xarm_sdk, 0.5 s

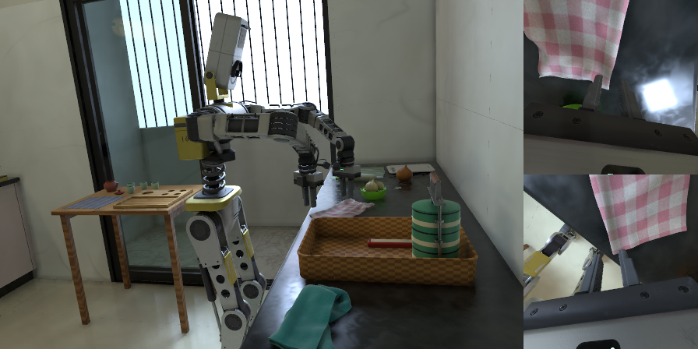R 363 -15 54, 0 0 -100, 81 -58 0, 26. L 488 172 37, -1 0 -100, -82 57 0, 26. Base. Camera 605 -1472 495, -27 94 -21, 96 26 -9
right.set_servo_cartesian([362.7, -14.8, 54.3, 180.0, -0.3, 54.5])
right.set_gripper_position(199)
left.set_servo_cartesian([487.9, 171.6, 36.5, 179.9, -0.3, -125.1])
left.set_gripper_position(201)
base.move(0.0, 0.0, 0.0)

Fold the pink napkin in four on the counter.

right.set_servo_cartesian([369.9, -19.7, 108.0, 180.4, -0.3, 54.5])
left.set_servo_cartesian([494.5, 167.0, 96.5, 179.7, -0.4, -125.1])
